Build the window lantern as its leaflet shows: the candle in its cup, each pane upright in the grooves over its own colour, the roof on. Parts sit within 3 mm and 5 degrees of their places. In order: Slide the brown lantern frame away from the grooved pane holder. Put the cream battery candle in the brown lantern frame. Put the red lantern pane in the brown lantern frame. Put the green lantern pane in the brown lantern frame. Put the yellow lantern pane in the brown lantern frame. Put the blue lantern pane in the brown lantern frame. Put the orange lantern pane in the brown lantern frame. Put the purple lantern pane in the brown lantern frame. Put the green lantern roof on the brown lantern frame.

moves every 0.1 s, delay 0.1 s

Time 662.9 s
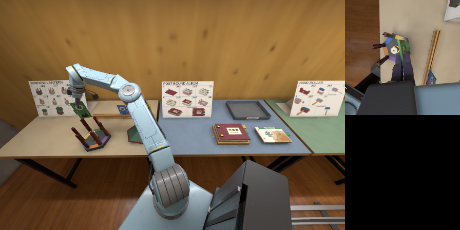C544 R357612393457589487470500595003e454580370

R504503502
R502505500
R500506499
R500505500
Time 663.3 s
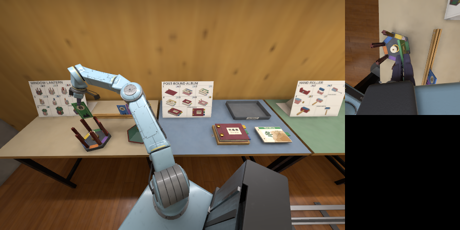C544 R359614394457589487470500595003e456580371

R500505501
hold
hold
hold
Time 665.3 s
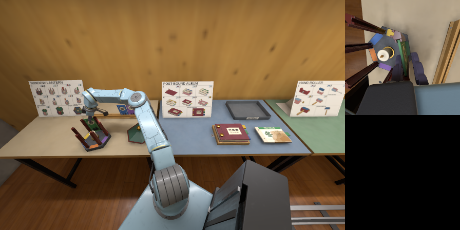C544 R358648394458590487470500595018e459596378

R501486495
R501475499
R505473502
R512477505500501500506
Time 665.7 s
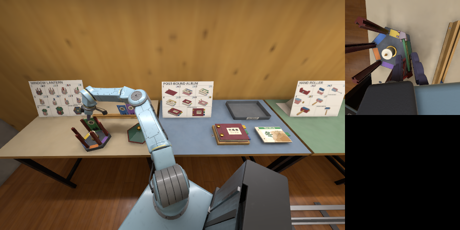C544 R359642392458590487470500595018e460593378

R524485512500502499500
R536492517500503499500
R545497522500504500500
R548499523500505500500
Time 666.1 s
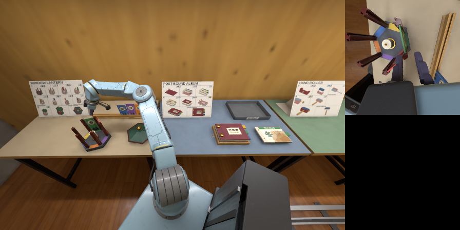C544 R369635397458590488473500596024e469587380

R548500522499505499500
R548500522499504499500
R548501523500504499500
R549502523500504499500
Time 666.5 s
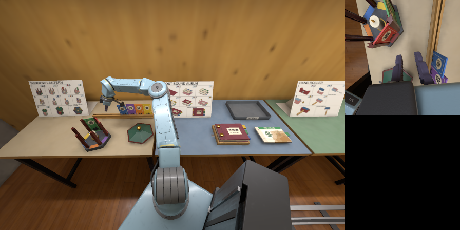C544 R389635407458590491480501598024e488584383

R548503522500504500500
R548504523500505500500
R548505523500505499500
R548507522500505499500e535506499
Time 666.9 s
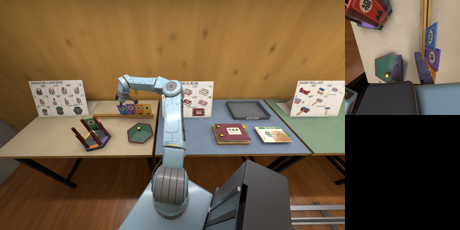C544 R408636415458590493485500599024e505584383

R549507523500504500500
R547508522500504500500
R546509522500505499500
R545510521500505499500
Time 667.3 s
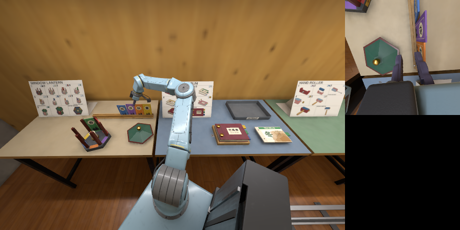C544 R431639426458591497493500600024e520586382

R537508518500504500500
R527505512
R514503506500501500500
R504501502
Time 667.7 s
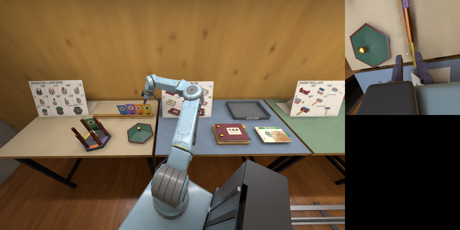C544 R447643434458591499499500600024e530588380

hold
hold
R499509505
R499519510501501500497
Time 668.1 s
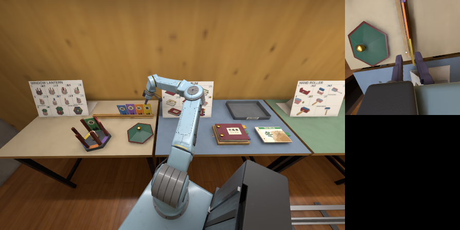C544 R448643435458591499499500600024e530588380

R499524507e496511505
R500522501e497503502
R500513500
R500505502500500499479
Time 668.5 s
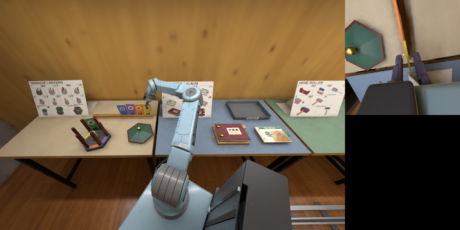C544 R448652437458591500500500600021e529592382

R500500502
R500499501500500500500
hold
R500500500
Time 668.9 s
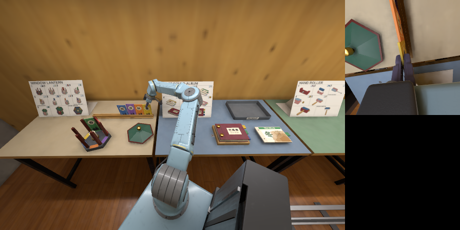C544 R448653438459591500500500600003e528592382

hold
R500498500
R500486500
R500474500500501500500
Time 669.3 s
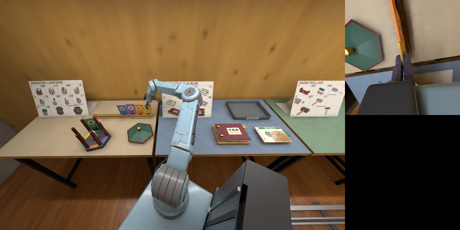C544 R448652438458591500500500600003e528592382

R497470504500506500500
R494472509499513500500
R488479515499523500500
R485486520500533500500
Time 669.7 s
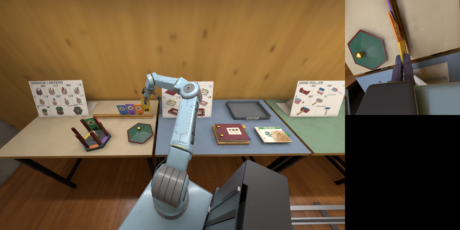C544 R446640441459591505514501599003e526585380

R484490523500538500500
R485489523501539500500
R485489522501539501500
R484489521500538501500
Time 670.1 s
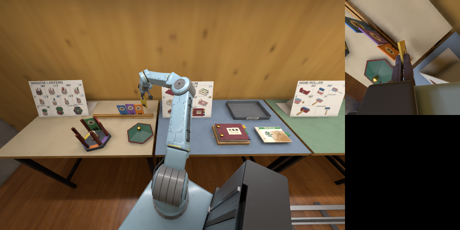C544 R440636449466591524559501581003e515578380

R483488520500538500500
R482487516500538500500
R480487511500536500500
R476486506500533500500e453503497
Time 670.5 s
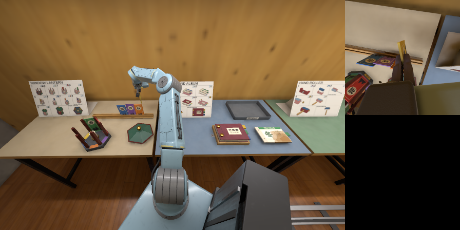C544 R432630458486591540595502530003e498573379

R469483496500526500500e456504496
R463480486500521500500e457503493
R460480477500518500500e460500490
R460482471500518500500e463499488
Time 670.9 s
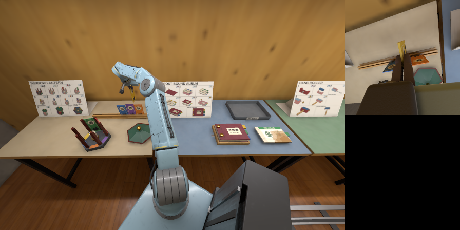C544 R418622455501591542600502493003e478574377

R461482468500518500500e462500487
R461482467500518500500e459504485
R461482468500518500500e455509483
R463483469500518500500e450513480
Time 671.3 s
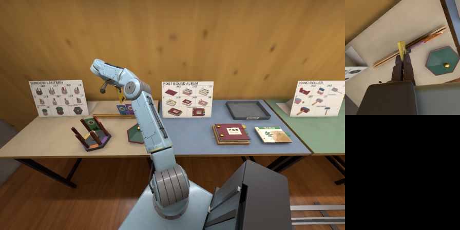C544 R401614441512591541594502466003e462574371

R470487475500515500500e455514480
R478491481500511500500e463514482
R490496491
R497499497
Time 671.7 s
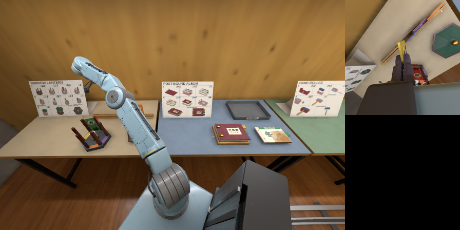C544 R390609431520591537586503448003e443580363

hold
R500500500500500500500
B500500501
B500500510
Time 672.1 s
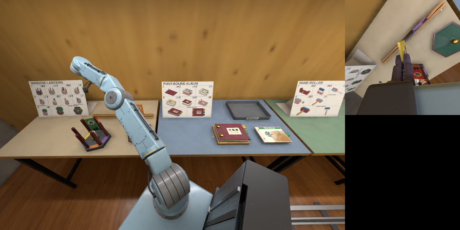C544 R389609431520591537585502448003e442580362

B500500526
B500500544
B500500557
B500500563
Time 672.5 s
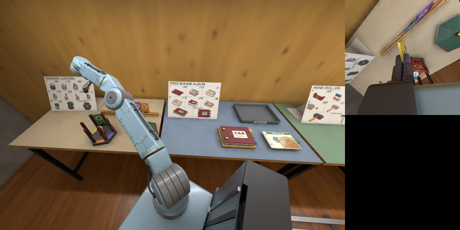C544 R389609431520591537585502448003e442580362

B500500562
B500500553
B500500541
B500500523
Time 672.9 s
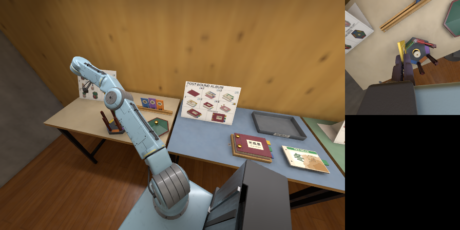C544 R389609431520591537585502448003e443580363

R500500501
hold
hold
hold
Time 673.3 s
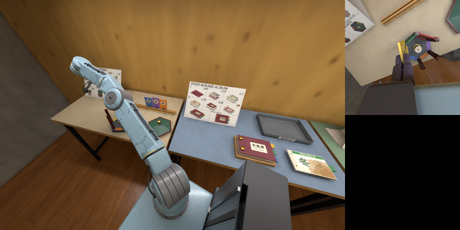C544 R389609431520591537585502448003e441581362

hold
R494503495500499500500
R488507490500498500500
R485508488499498499500
R487507489499498499500
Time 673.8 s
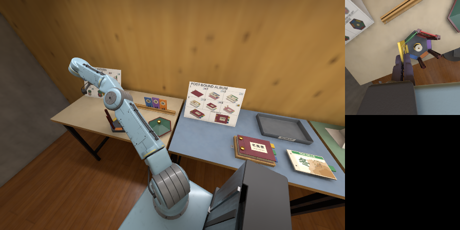C544 R388610430520591537586502449003e441580362

R492505493
hold
hold
hold
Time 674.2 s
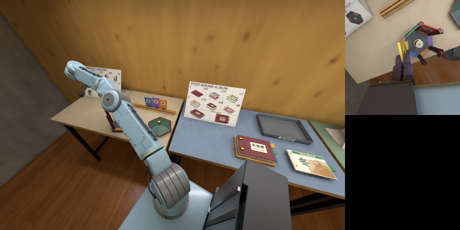C544 R383613426520591537587501451003e438582360

hold
R499502499
R498504499
R499505499
R500505500
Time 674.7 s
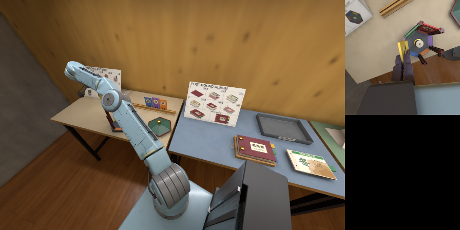C544 R383614426520591537587501451003e439582361

R500505500
R500506500
R500505500
hold
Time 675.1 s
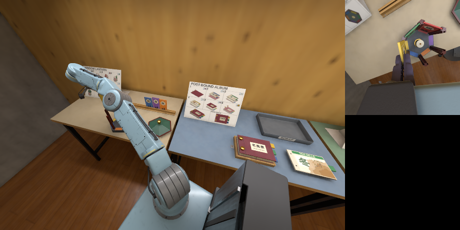C544 R383616426520591537587501451003e440582362

hold
R500511500500499500500
R501523501499499500500
R500535501
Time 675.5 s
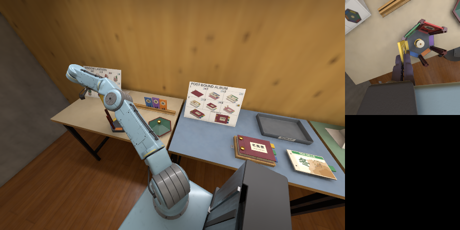C544 R383618426519591537587501451003e441582363

R499543500
R499548500
R500546501
R500538500
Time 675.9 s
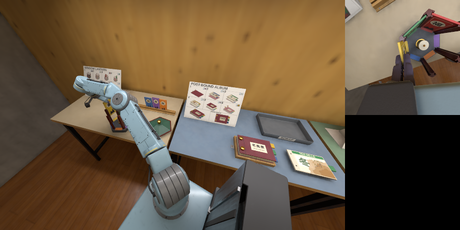C544 R383636426520591536587501451003e444589368

R500526500
R501514500
R500507500500500500512
hold
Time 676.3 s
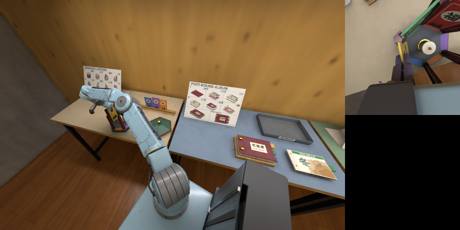C544 R383648426519591536587501452003e446594371

hold
hold
hold
R498500501
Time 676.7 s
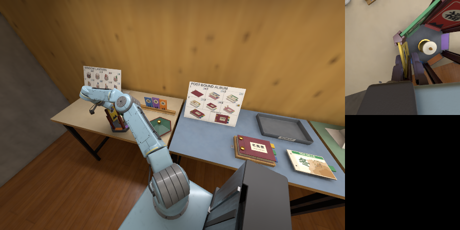C544 R383649426519591537588501452018e446595371

R495497503
R495486502
R499474501
R505471503499497500500
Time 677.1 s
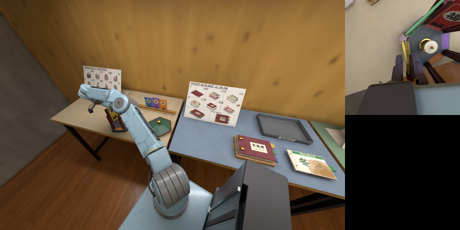C544 R381645427519591536588501452018e443595369

R512476506498493500506
R524486513495484500500
R535494518493474500500
R544499523493467500500
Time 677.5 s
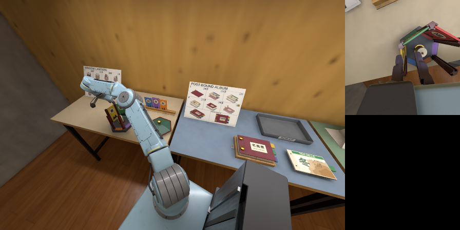C544 R389636431513593535595498468024e450588371

R545500524493465501500
R545501524495464502500
R546503524496463503500
R546504523498463503500
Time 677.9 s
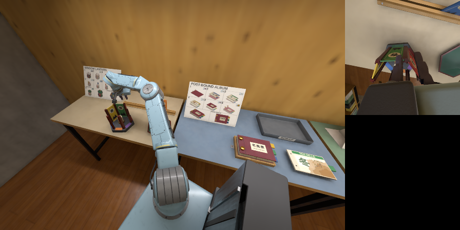C544 R408636441495596528598499521024e476585381

R546505524500464504500
R544507523502465504500
R543508522503466504500
R540508520504468505500
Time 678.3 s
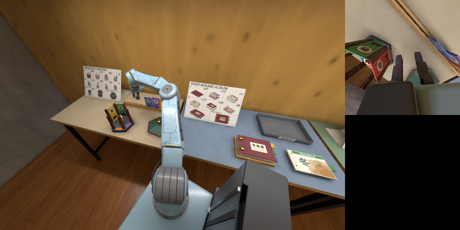C544 R427639451476595521573503568024e498589385

R539509520505469505500
R536509519505472505500
R529507515505477504500
R519505509504484503500e509506500
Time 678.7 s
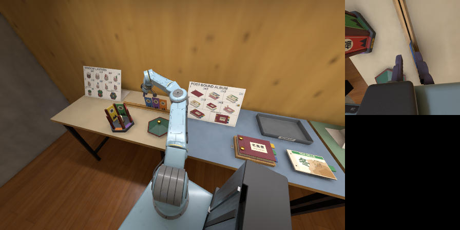C544 R443642459462591514538502593024e511597387

R510503505502492502500e504500499
hold
R499500500
hold
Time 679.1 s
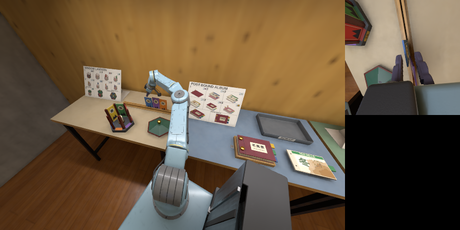C544 R447643461458590512527500596024e513599387

hold
R497510500
R495520500500500500497e497504501
R496525501e496504501
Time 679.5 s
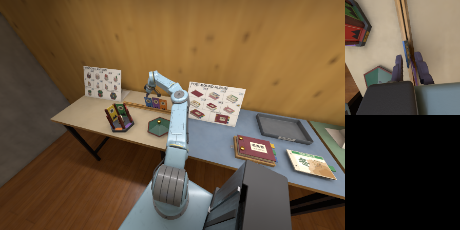C544 R446646461458590512527500596024e513600387

R500520503e496504501
R503512507
R503504510
R501500507
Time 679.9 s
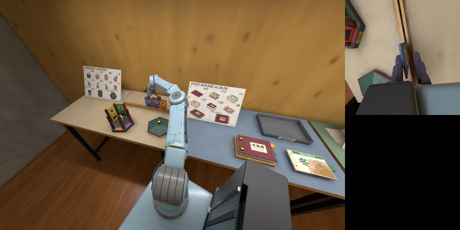C544 R446653463458590512527500596021e511602387

hold
hold
R501500500501500500479
hold
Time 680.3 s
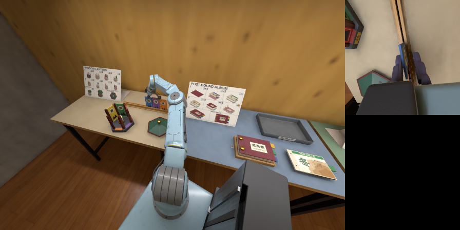C544 R446653465458590512527500596021e509603388

R500500500
hold
hold
hold
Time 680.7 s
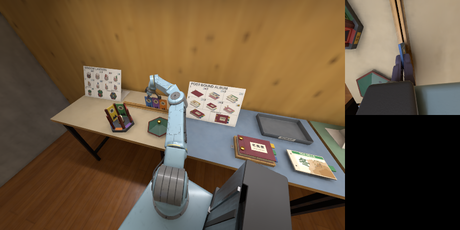C544 R446653465458590512527500596003e509602388

R500498500
R500487500
R499473499
R495462496500503500500
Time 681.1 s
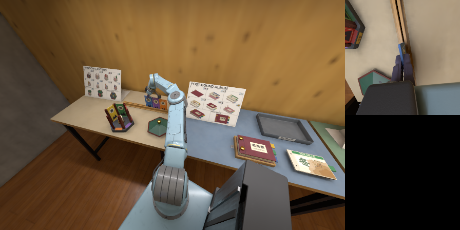C544 R446649464458590512527500596003e509601388

R490456492500505500500
R484454486500508500500
R479454482499510500500
R476456480499511500500
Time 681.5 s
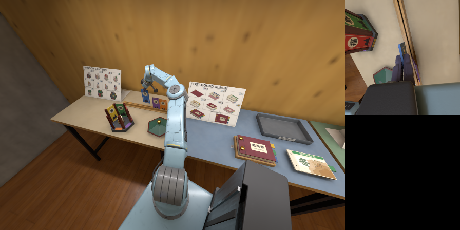C544 R441631460459590516537500593003e508589385

R474459479500512500500
R471464475500512500500
R467470472500511500500
R463480469500511500500
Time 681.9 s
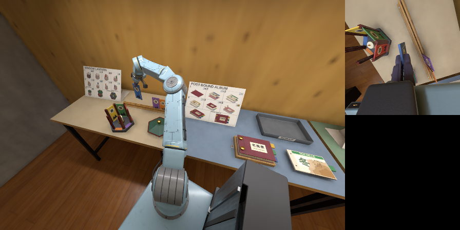C544 R429614450463590523552500585003e505575380

R461488467500512500500
R459494465500512500500
R459498466500511500500
R459500465500512500500
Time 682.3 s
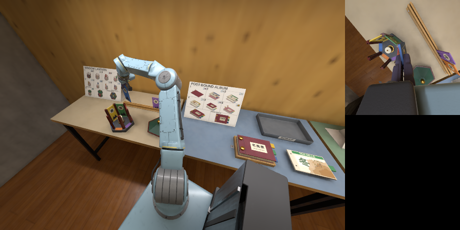C544 R413609435468590529566500575003e498565374

R459500464499512500500
R460500465500511500500
R460500466500511500500
R463500468500511500500
